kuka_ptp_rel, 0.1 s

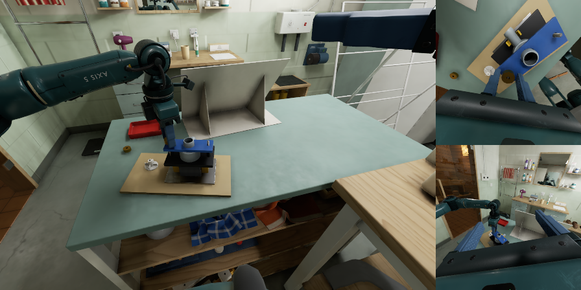R joints 69 31 -7 138 -107 84 13, 361 -92 438, 63 78 -7, 75 -58 32, 110. L joints 98 42 -88 92 -84 97 0, 497 203 136, 0 0 -100, -77 -63 0, 34. Torso joints 357. Base. Camera 115 12 437, 77 11 -62, 14 -99 0

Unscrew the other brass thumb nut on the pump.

L: PTP_REL {A1 -0.47, A2 -0.06, A3 0.60, A4 -0.05, A5 -0.32, A6 0.33, A7 -12.79}
